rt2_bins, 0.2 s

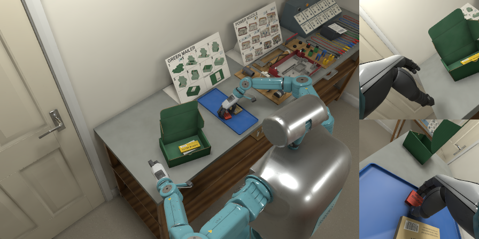R 548 -251 19, 0 0 -100, 33 94 0, 35, tips 16 23 124, 21 73 125, 4 73 125. L 443 343 182, 34 -23 -91, -92 14 -37, 85, tips 15 3 124, 21 -96 125, 4 -97 125. Base. Camera -95 739 1336, 47 -44 -76, -69 -73 0

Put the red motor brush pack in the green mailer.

0 128 128 128 128 128 128 201 128 129 128 128 127 128 128 128 128 128 128 128 128 128 128 30 128 128 128 128 128 128 128 128 128 128 128 128
